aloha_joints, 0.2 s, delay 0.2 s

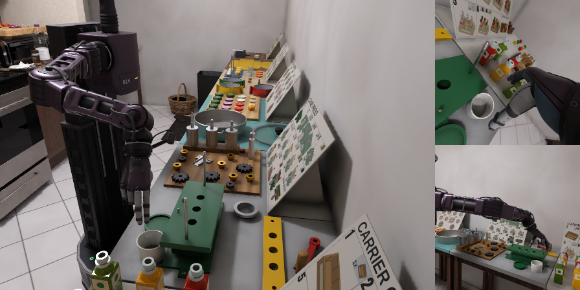R joints 85 67 -96 76 54 -69 80, 535 -503 973, 0 0 -100, 50 -86 0, 81, tips 13 -11 103, 20 89 104, 5 90 105, -8 34 56, -17 33 51. Torso joints 705. Base. Camera 909 -969 1408, -35 83 -43, 92 40 2
[1.487, 1.165, -1.682, 1.323, 0.935, -1.199, 1.388, 1.00, 0.013, -0.011, 0.103, 0.020, 0.089, 0.104, 0.005, 0.090, 0.105, -0.008, 0.034, 0.056, -0.017, 0.033, 0.051, 0.705, 0.000, 0.000, 0.000]

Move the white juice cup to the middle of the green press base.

[1.343, 1.114, -1.694, 1.242, 0.888, -1.065, 1.471, 1.00, 0.013, -0.010, 0.103, 0.020, 0.089, 0.104, 0.005, 0.090, 0.105, -0.008, 0.034, 0.056, -0.017, 0.033, 0.050, 0.705, 0.000, 0.000, 0.000]
